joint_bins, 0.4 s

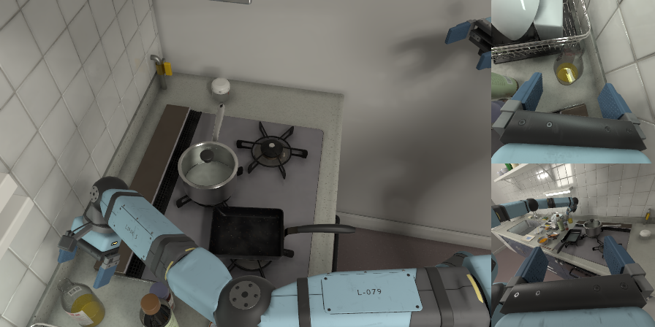R joints 30 22 -17 128 -97 63 -18, 482 -92 412, 21 97 -7, 98 -22 -4, 94. L joints 74 58 -87 48 48 -90 -70, 610 828 153, -29 65 -71, 91 40 0, 94. Torso joints 380. Camera 124 743 975, 51 -34 -79, -56 -83 0

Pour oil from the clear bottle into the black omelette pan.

128 128 128 128 128 128 128 255 125 128 128 127 128 131 129 255 128
